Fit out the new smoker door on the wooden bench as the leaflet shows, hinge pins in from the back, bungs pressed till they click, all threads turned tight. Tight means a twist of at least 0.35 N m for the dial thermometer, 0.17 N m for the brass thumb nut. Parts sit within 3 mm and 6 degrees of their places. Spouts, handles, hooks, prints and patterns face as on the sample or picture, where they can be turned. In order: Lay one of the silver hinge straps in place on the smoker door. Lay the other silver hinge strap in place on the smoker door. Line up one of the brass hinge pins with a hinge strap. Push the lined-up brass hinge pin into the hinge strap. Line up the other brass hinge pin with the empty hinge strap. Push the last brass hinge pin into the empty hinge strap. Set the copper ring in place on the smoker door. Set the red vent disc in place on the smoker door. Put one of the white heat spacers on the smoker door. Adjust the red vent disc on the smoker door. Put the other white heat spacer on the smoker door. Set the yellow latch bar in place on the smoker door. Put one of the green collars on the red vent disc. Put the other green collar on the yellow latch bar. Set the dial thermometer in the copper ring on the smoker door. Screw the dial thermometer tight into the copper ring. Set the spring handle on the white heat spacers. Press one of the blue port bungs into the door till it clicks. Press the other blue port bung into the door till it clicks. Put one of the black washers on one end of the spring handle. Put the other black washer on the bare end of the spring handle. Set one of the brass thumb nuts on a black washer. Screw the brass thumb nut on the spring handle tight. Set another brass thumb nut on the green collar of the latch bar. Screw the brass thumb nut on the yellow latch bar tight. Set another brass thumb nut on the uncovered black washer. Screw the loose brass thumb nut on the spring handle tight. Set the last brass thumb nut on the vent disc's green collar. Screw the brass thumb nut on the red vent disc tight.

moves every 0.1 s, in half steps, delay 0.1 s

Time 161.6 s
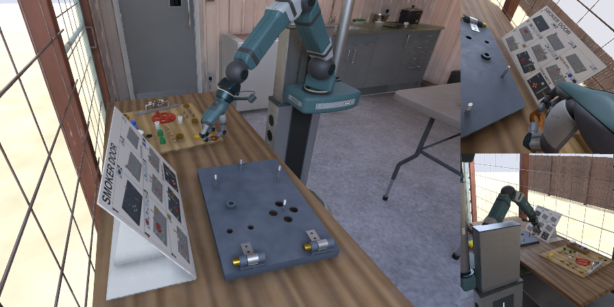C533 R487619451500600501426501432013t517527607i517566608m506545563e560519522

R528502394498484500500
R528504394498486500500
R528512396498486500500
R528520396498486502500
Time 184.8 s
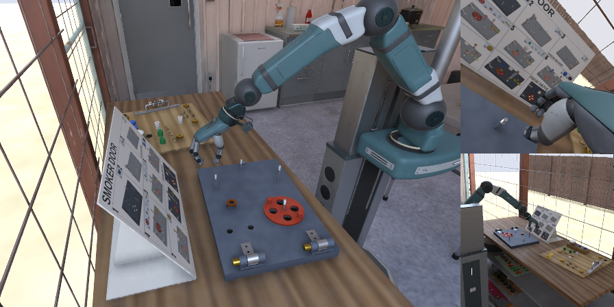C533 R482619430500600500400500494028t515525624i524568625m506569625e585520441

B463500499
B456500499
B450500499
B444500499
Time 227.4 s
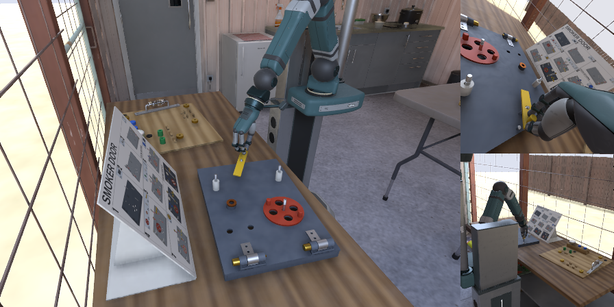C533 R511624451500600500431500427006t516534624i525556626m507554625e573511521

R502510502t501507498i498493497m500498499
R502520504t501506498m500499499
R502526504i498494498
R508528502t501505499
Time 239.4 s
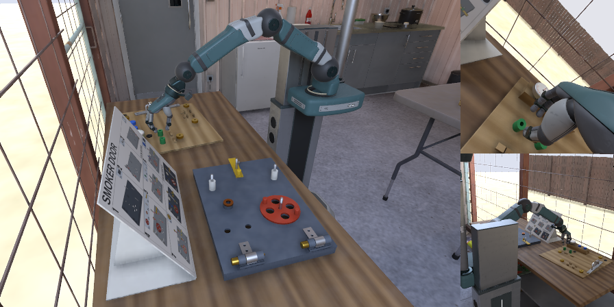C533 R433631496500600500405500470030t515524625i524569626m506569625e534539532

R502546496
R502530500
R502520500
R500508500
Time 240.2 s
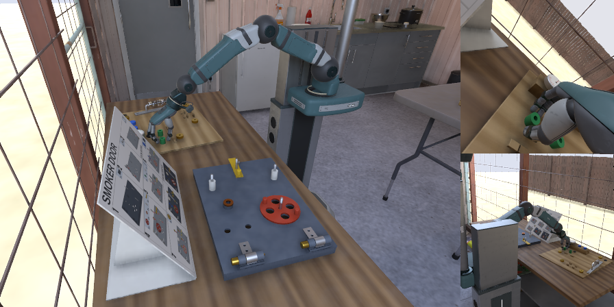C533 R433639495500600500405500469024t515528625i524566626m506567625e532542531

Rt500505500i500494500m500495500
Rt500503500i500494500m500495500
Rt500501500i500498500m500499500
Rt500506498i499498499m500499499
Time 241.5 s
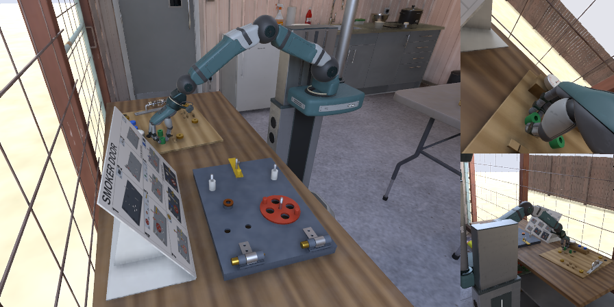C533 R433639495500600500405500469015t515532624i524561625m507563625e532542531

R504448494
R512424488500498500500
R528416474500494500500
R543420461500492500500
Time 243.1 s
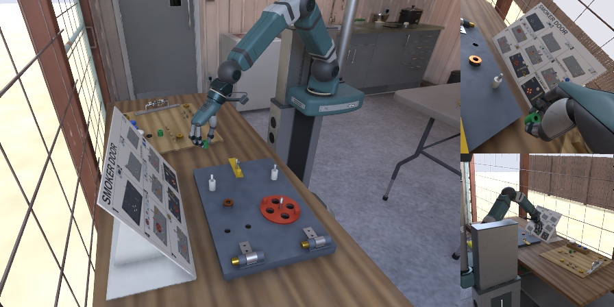C533 R483617446499600500424500435015t515532624i524561625m507562625e561519516

R581500421500482498500
R581500421500480500500
R581500421500480500500
R581500421498482500500
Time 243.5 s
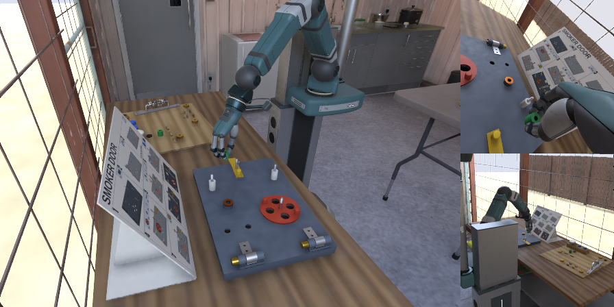C533 R498617432500600501433500425015t515532624i524561625m507562625e565520512

R581500421498482500500
R581500421500482500500
R581504421500482500500
R579510423500482500500
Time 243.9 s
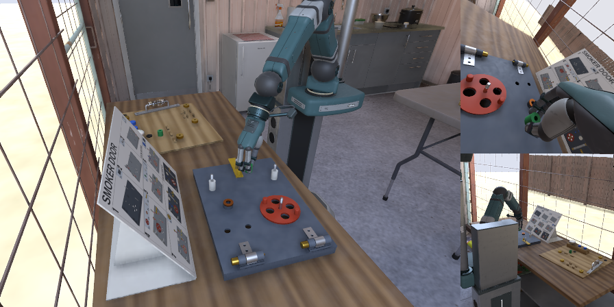C533 R515617415500600500445500417015t515532624i524561625m507562625e571522505

R575512427500484500500
R567512435498486500500
R549510455498490500500
R532506473500494500500
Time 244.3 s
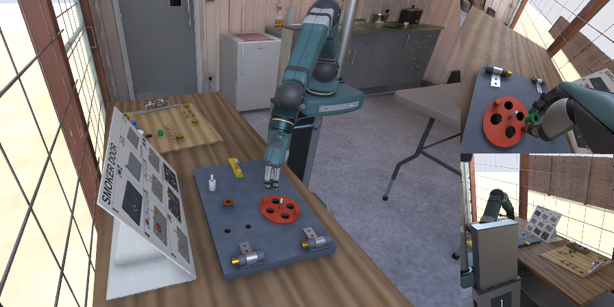C533 R532620398500600500457500410015t515532624i524561625m507562625e576527496

R516502486
hold
R502500500498500500500
hold
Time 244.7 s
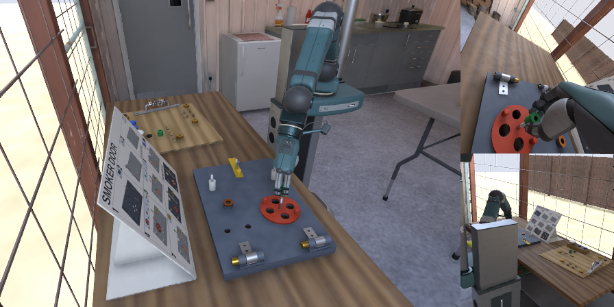C533 R535621395500600500458500409015t515532624i524561625m507562625e576528495

R500498500
hold
hold
R500510500
R500522500
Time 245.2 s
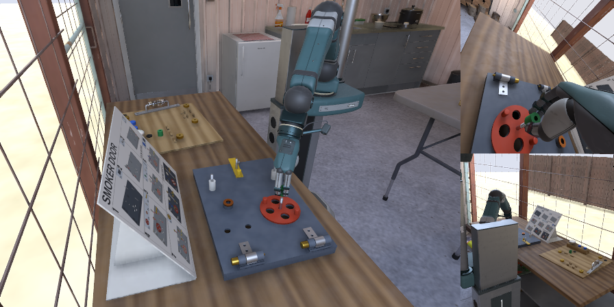C533 R535621395500600500458500409015t515532624i524561625m507562625e576528495

R500522500
R500516500
R500510500
Rt503511497i499495499m499494497
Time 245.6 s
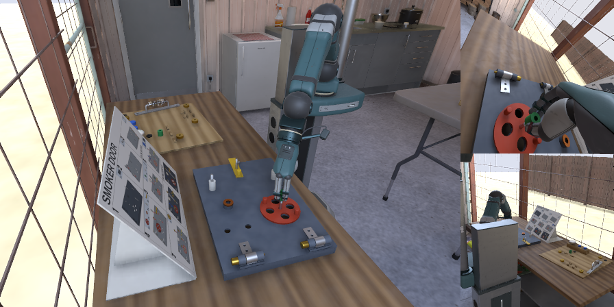C533 R535625395500600500458500409015t515532624i524561625m507562625e576530493

hold
hold
R500508502
R500522502
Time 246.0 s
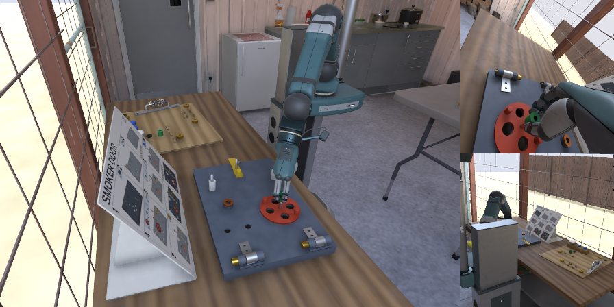C533 R535626395500600500458500409015t517532625i524561626m506562625e576530493

R500530500t500512497i499494498m500495498
R500532500
R502526500
R500516500t500509498i499496499m500496499
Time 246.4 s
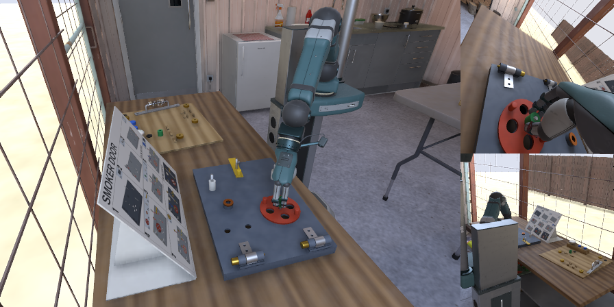C533 R535632395500600500458500409014t516532625i524561626m506562625e575533491

R500508500t500503499i500499499m500499499
Rt501499500i500501500m500501500
Rt501497500i500503500m500503500
Rt501495500i500505500m500505500
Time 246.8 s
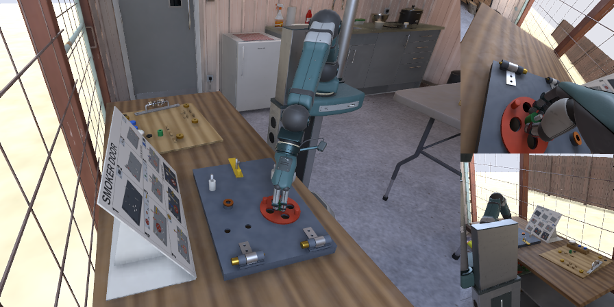C533 R535634395500600500458500409017t516530625i524562626m506563625e575534491

Rt500493500i500508500m500507500
Rt499495500i500506500m500504500
Ri500503500
Rt499500499
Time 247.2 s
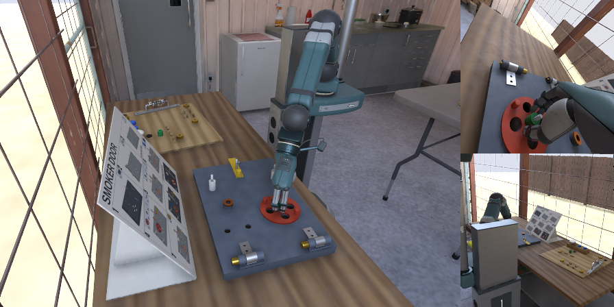C533 R535634395500600500458500409030t516524625i524569626m506569625e575534491

hold
Ri500499500
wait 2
R500482500
R498460502i500501500
R488438514500502500500
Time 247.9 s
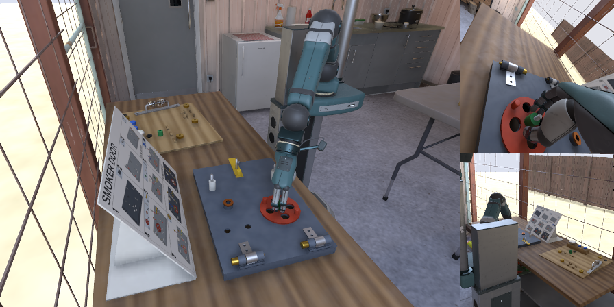C533 R535632395500600500458500409030t516524624i524569626m506569625e575533491

R475428530500506500500
R455448551500510500500
R435476569502514500500
R427492577502518500500
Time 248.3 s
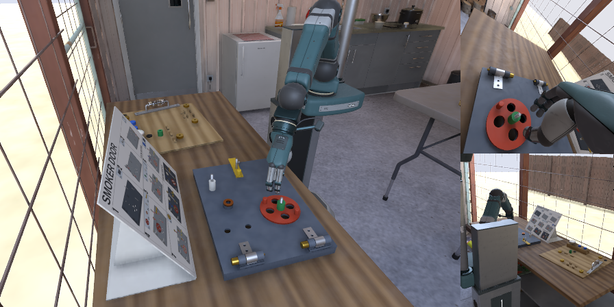C533 R528619404500600499453499412030t516525624i524570626m506569625e574524501

R425498579500518500500
R425500581500518500500
R425500581502518500500
R425500581500518500500
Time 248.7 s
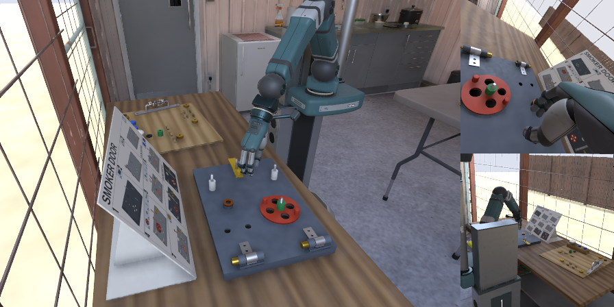C533 R514619419500600500443500418030t516525624i524570626m506569625e570520507

R423500581500520500500
R423500581500520500500
R425500581500520500500
R425500583502520500500
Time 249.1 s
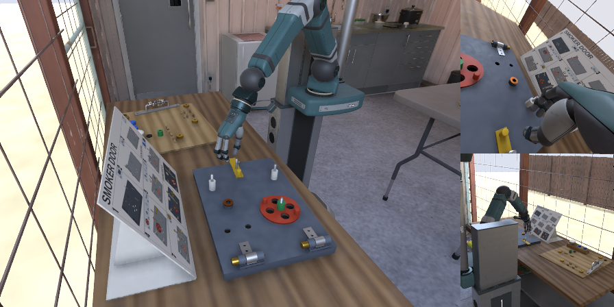C533 R497619436500600499431500428030t516525624i524570626m506569625e566518514

R425500583502518500500
R425500583500518500500
R425500583500520500500
R423500583500520500500
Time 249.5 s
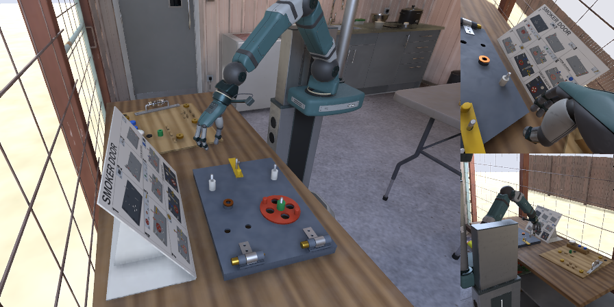C533 R482619454500600500421500439030t516525624i524570626m506569625e560518520

R425500583500518500500
R425498583500518502500
R425500583500518502500
R425500583500518500500
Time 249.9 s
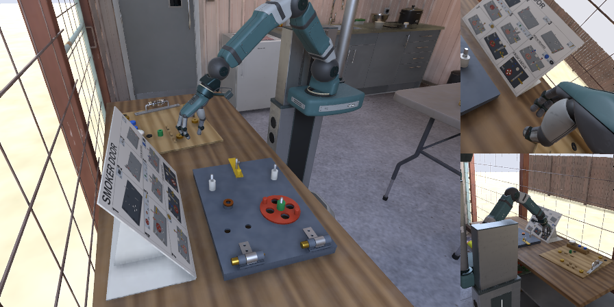C533 R465619471500600500413500451030t516525624i524570626m506569625e554520526

R425500583500518500500
R427502583500516500500
R427506581500516500500
R427512581500516500500
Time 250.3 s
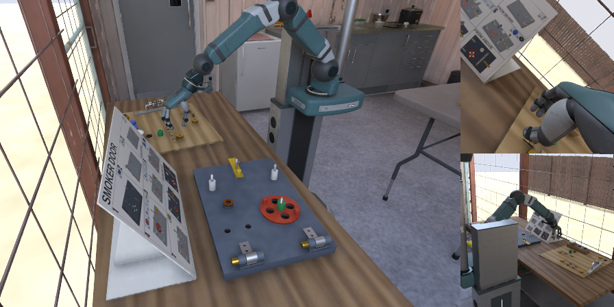C533 R447619491500600500406500465030t516525624i524570626m506569625e544526532

R429518581500516502500
R435522575500514502500
R443522565500512500500
R459518547500508500500
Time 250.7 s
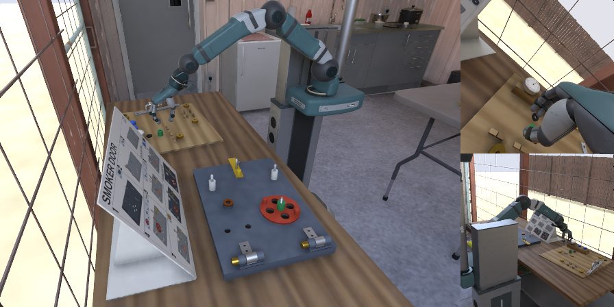C533 R433623505500600500403500475030t516525624i524570626m506569625e538532536

R475512530500504502500
R490506514
R496502506
R498500502500500500500
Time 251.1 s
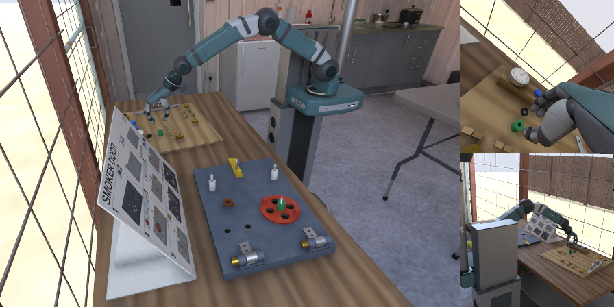C533 R427626512500600500402500479030t516525624i524570626m506569625e533537539

hold
R502502500
R502516498
R502534494
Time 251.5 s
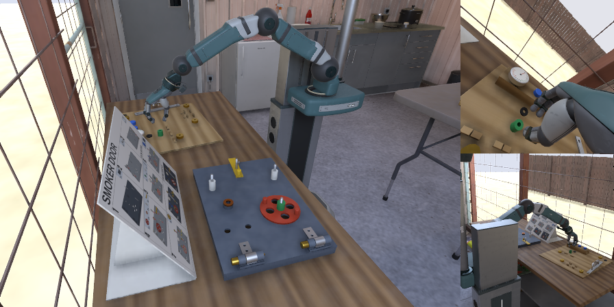C533 R427626513500600500402500479030t516525624i524570626m506569625e533537539

R502550494
R502558494
R500544496
R500526498
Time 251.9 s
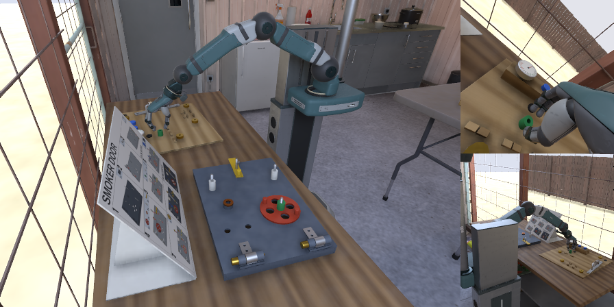C533 R427636511500600500402500479030t516525624i524570626m506569625e531541538

R502512500
hold
hold
Rt500504500i500494499m500496500
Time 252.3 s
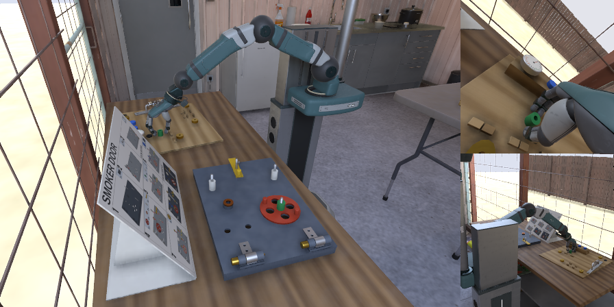C533 R428639511500600500402500479030t516525624i524570626m506569625e530543537

Ri500494499
Ri500495500m500496500
Rt499503500i500496500m500495500
Rt499503500i500496500
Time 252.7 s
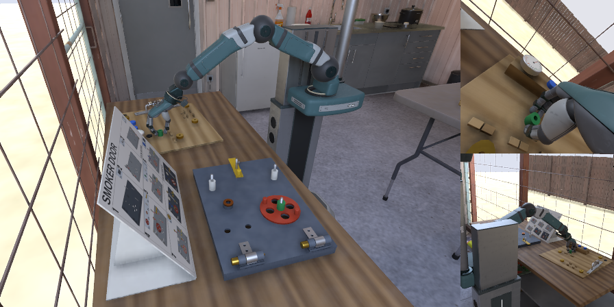C533 R428639511500600500402500479021t516528624i524564625m506565625e530543537

Rt500503500i500495500m500495500
Rt500499500i499500500m500495500
Rm500498500
Rt501504499i499498499m500500499
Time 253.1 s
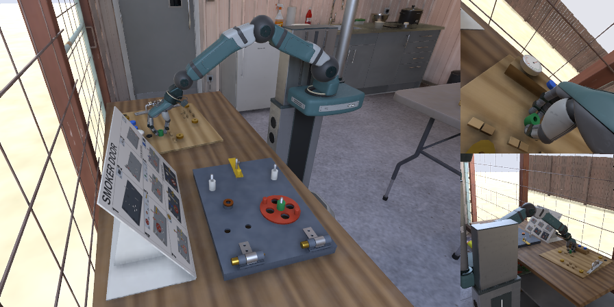C533 R428639511500600500402500479018t515528624i524562625m506560626e530543537

Rt501510498i500496499m500499499
Rt500506499i500497500m500500499
Rt500505499m500499499
Rt500505499i499496499m500498499
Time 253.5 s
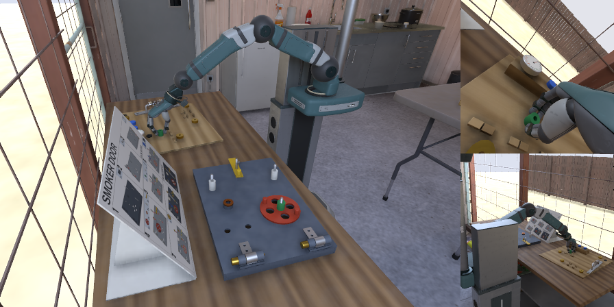C533 R428639511500600500402500479016t515530624i524562626m506561625e530543537

Rt501506498m500497499
Rt501507498i499495498
R500498500
R498490500
